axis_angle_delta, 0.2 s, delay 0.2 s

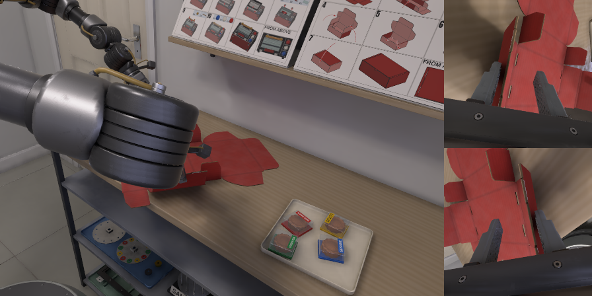R 529 -162 912, 42 47 -77, -13 -81 -57, 45. L 585 212 911, 42 -56 -71, -13 -81 57, 45. Base. Camera 269 -829 1417, 42 74 -52, 89 -46 7

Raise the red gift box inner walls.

right position: 1.2 6.8 3.0; rotation: -0.98 0.21 -0.04 2.1; gripper: 4.5
left position: -1.0 -6.8 2.9; rotation: 0.98 -0.09 -0.19 2.2; gripper: 4.5
base: 0.0 0.0 0.0
